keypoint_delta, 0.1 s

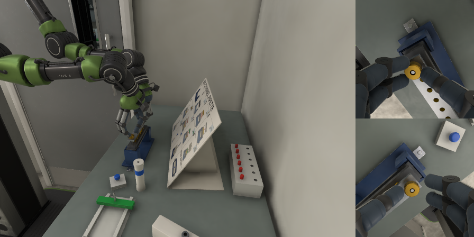R -158 383 611, -10 99 -11, -67 -15 -73, 23, tips 0 -21 146, 12 19 146, -12 20 147. L -141 399 748, -9 99 9, 70 12 -71, 12, tips 0 15 145, 12 -14 147, -12 -13 146. Base. Camera 533, 1 47 88, 100 -2 0

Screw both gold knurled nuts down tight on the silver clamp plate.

R500497473497501503544498473t500500500i500500500m500499500 L494500494495499512528502505t500496498i500504499m500503499 B500500500
